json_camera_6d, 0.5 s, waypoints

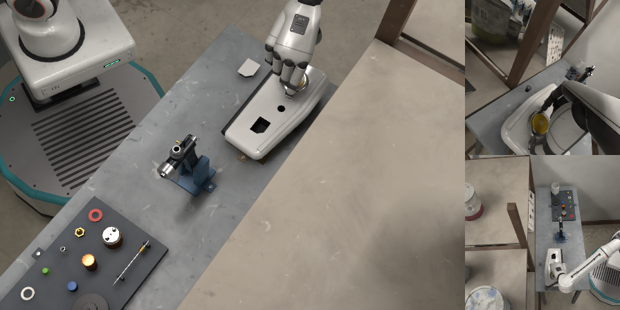R 155 -189 1356, -2 48 88, -37 81 -45, 48, tips 21 19 177, 22 114 178, 9 62 104, -14 58 90, -30 55 82. Camera 1198, 5 -45 -89
{"arm": {"position": [0.155, -0.189, 1.356], "rotation": [0.929, 0.332, -0.163, -0.370, 0.814, -0.447], "gripper": 0.048, "thumb": [0.021, 0.019, 0.177], "index": [0.022, 0.114, 0.178], "middle": [0.009, 0.062, 0.104], "ring": [-0.014, 0.058, 0.090], "little": [-0.030, 0.055, 0.082]}}

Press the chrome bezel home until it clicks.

{"arm": {"position": [0.156, -0.196, 1.343], "rotation": [0.930, 0.330, -0.160, -0.367, 0.816, -0.447], "gripper": 0.048, "thumb": [0.022, 0.019, 0.177], "index": [0.022, 0.114, 0.178], "middle": [0.009, 0.062, 0.106], "ring": [-0.014, 0.057, 0.093], "little": [-0.029, 0.055, 0.085]}}
